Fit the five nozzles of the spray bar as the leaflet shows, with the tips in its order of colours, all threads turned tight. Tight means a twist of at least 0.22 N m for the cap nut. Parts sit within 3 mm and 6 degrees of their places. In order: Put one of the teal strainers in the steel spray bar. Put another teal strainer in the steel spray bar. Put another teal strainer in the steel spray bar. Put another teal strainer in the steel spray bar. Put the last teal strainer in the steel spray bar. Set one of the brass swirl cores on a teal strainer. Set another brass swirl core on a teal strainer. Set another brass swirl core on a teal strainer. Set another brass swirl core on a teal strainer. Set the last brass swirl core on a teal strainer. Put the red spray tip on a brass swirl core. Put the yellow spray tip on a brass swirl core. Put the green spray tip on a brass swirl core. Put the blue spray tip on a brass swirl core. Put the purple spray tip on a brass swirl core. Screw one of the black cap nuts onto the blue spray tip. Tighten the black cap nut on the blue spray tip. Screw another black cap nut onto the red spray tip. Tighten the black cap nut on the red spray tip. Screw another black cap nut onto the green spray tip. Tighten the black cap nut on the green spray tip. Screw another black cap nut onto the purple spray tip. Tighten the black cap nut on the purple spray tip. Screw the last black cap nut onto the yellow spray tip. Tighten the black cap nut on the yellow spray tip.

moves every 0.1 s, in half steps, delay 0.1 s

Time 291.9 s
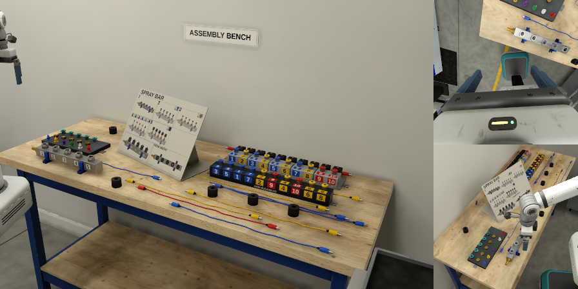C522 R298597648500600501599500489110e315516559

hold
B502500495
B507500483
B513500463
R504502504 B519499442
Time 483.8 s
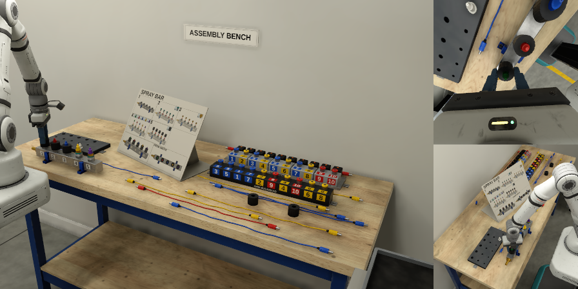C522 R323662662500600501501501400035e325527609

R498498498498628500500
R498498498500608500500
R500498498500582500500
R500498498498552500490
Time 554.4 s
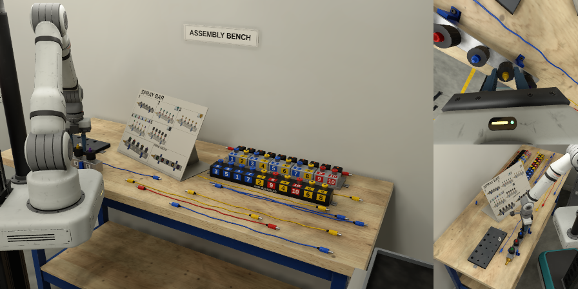C522 R365663639500600500600500507035e375531582

R500498496500630498500
R500498496500632498500
R500498496500632498500
R500498496498630498500
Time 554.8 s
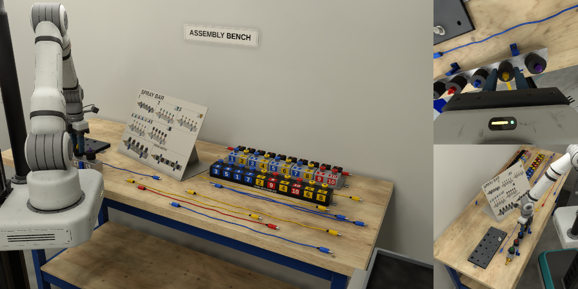C522 R366663639499600501568501427035e375530581

R498498498498630498500
R498498498498632498500
R498498498498632498500
R498498498498630498500
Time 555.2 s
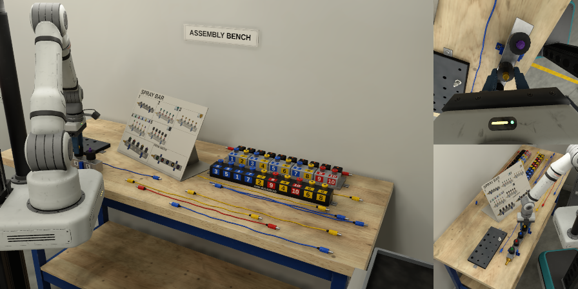C522 R366663638500600501486501401035e375530581

R498498498498614500500
R498498498498586500500
R500498498500560500500
R500498498500540500500
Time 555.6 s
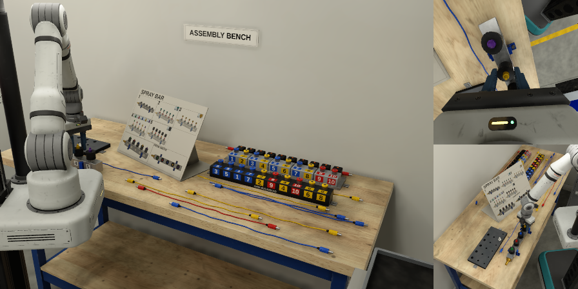C522 R365663638500600500426500432037e375531581

R500498498500524500500
R498498500500512500500
hold
hold
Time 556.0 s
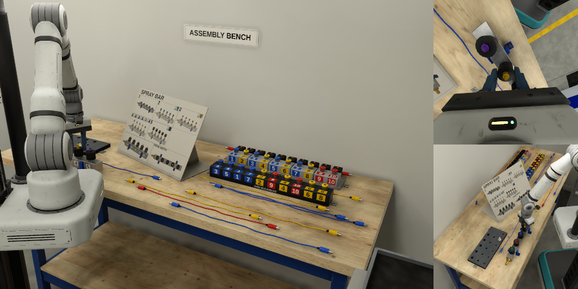C522 R365663638500600500418500443036e375530581

R500498500500502500511
hold
hold
hold
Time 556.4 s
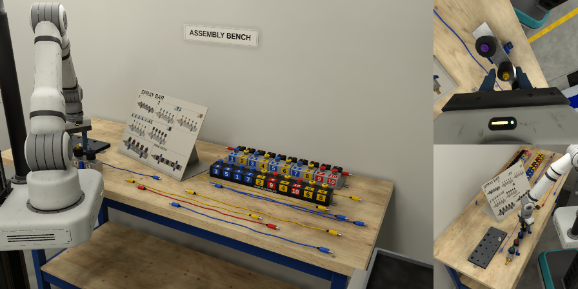C522 R365663638500600500417500444047e375530581

R500498500500500500523
R500488498
R500474498
R500452496
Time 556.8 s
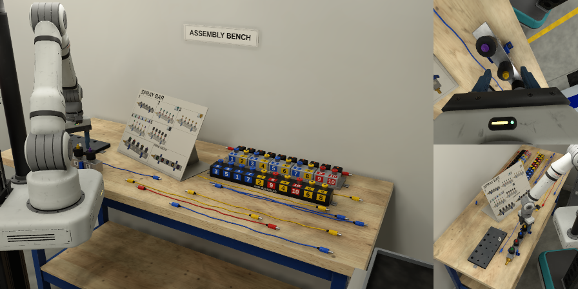C522 R365661638500600500417500444069e375530581

R502438494
R502430492
R502434490
R502452492
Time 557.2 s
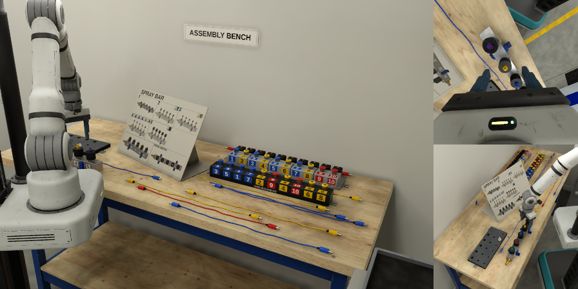C522 R366649637500600500417500444070e376525573

R502472492
R502488496
hold
hold
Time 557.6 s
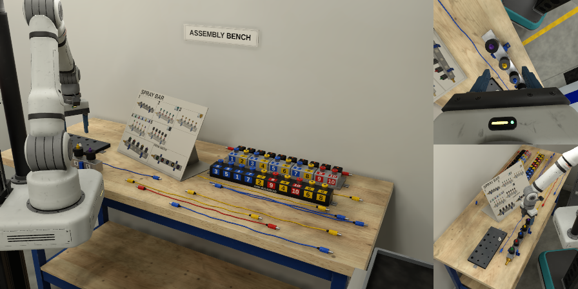C522 R366644636500600500417500444070e377523567

hold
hold
hold
hold
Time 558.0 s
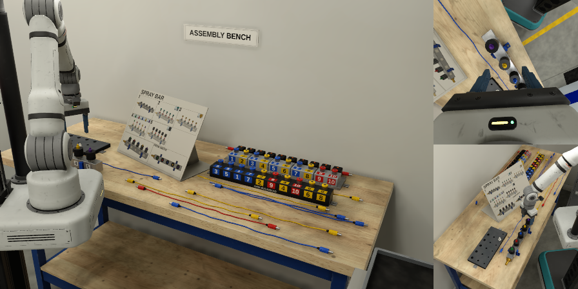C522 R366644636500600500417500444070e377523567

hold
hold
hold
hold
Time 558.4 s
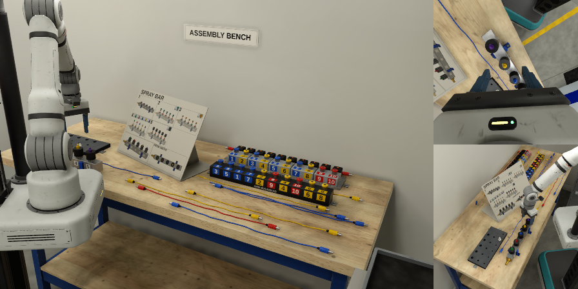C522 R366644636500600500417500444070e377523567

done
